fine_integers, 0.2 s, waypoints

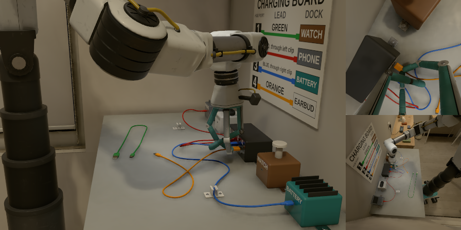R 487 -300 8, 11 -1 -99, -98 16 -11, 31, tips 0 53 154, 6 1 168, -6 0 169. Base. Camera -8 -1017 362, 40 88 -27, 91 -41 0
48713,-30030,807,-19880,23293,-1189,3068,0,5346,15402,612,63,16840,-560,-37,16868,0,0,0

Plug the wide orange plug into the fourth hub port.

50171,-30413,1060,-19859,23297,-1195,2868,0,5357,15386,-315,-287,16290,358,-301,16418,10,-13,2
